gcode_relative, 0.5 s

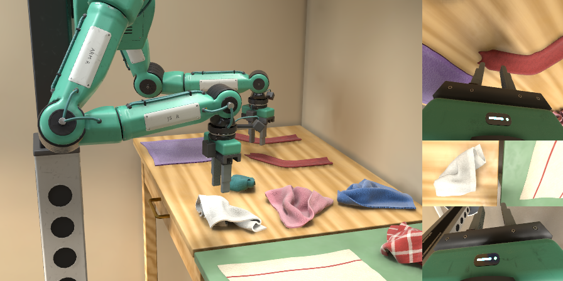R 254 -398 297, -2 1 -100, 18 -98 -1, 38. L 558 201 203, 0 0 -100, 52 -85 0, 36. Base. Camera -137 -1748 846, 25 92 -30, 97 -26 0

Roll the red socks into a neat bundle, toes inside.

T2 G91 G1 X-0.1 Y1.5 Z-1.5
